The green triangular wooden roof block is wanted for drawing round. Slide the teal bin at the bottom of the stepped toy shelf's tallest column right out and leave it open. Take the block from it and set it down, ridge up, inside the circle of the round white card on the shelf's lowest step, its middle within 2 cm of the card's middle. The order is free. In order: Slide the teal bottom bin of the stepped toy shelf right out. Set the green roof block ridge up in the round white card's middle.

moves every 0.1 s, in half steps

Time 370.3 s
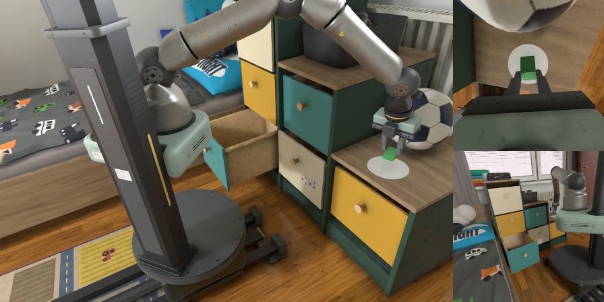C533 R608636438513598512565501424031e532523453

hold
R500512500
R498526502
R498536502
R500536502
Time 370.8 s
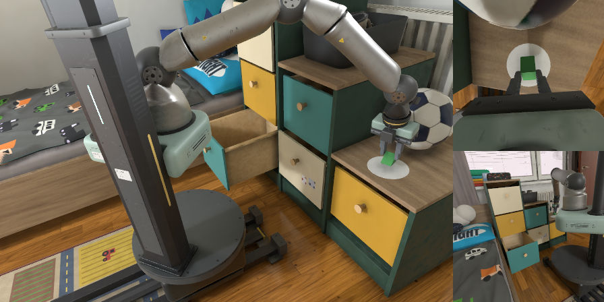C533 R608641438512598512565501424031e533526452

R500532502
R500524502
R500518500
R500514500
hold
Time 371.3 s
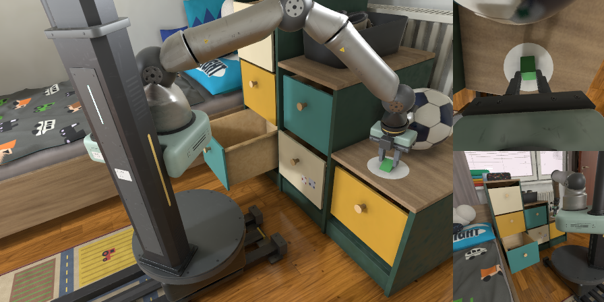C533 R608647439513598512565501424031e534530452

hold
R500500500500500500521
hold
R500498500
R500494500
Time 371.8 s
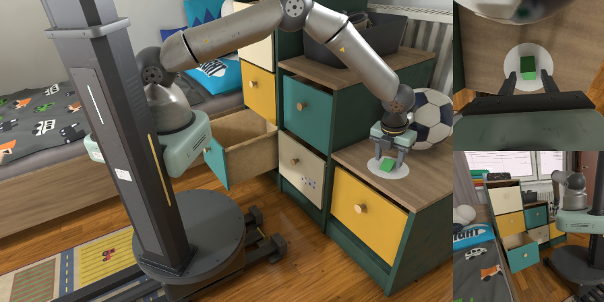C533 R608647439513598512565501424052e534530452

R500482500
R498468500500500500504
R492450495498500496500
R483436489497502492500
R468436479491504483500
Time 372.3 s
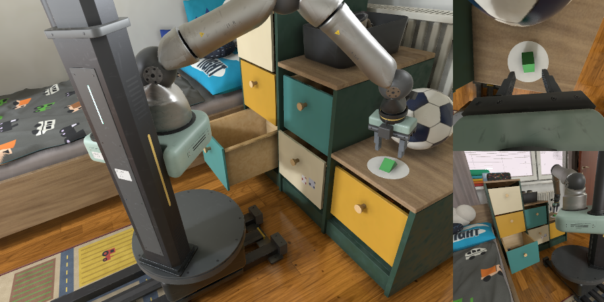C533 R605635437518598510564496424056e531520452

R454444472488504475504
R446450470488504473500
R443456465486506473500
R446460468486506473500
R450462470488504477500
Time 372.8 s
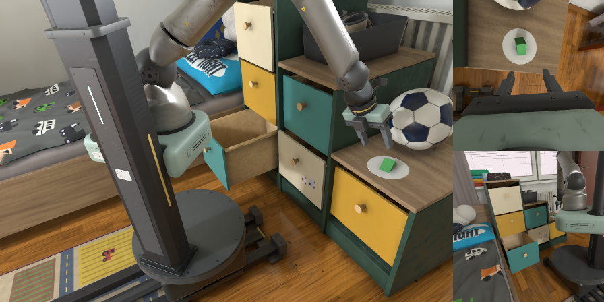C533 R592623429541591498557473423060e516496443

R462470475491504483500
R473478484493502487503
R487490491497502492500
hold
hold
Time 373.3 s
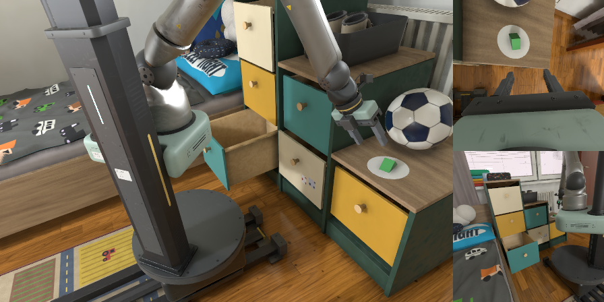C533 R585618425550586492552463423063e509490430

hold
R500500500
hold
hold
hold
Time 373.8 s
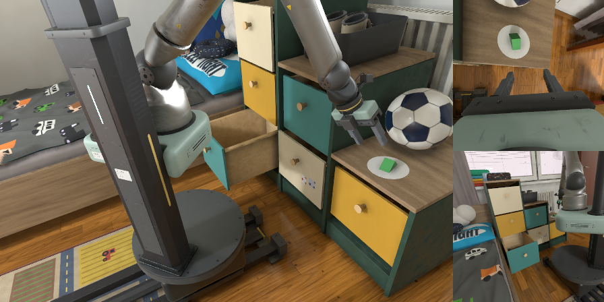C533 R585618425550586492552463423063e509490430

hold
hold
hold
hold
hold
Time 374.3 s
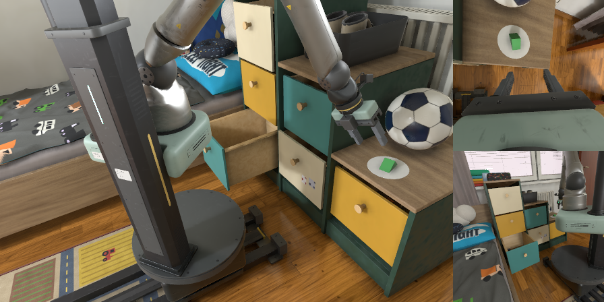C533 R585618425550586492552463423063e509490430

done
